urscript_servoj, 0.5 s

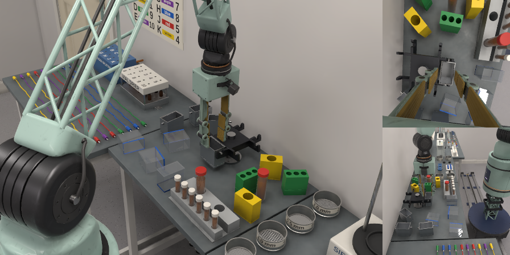R joints -27 42 116 0 22 -63, 647 312 116, 1 0 -100, -100 0 -1, 54. Torso joints 155. Camera -90 -620 913, 48 69 -54, 82 -57 1
servoj([-0.4684, 0.7377, 2.0198, 0.0037, 0.3761, -1.1037])
rq_move(177)
set_torso([0.155])

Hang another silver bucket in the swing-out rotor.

servoj([-0.4920, 0.7596, 1.8676, 0.0883, 0.4406, -0.8062])
rq_move(128)
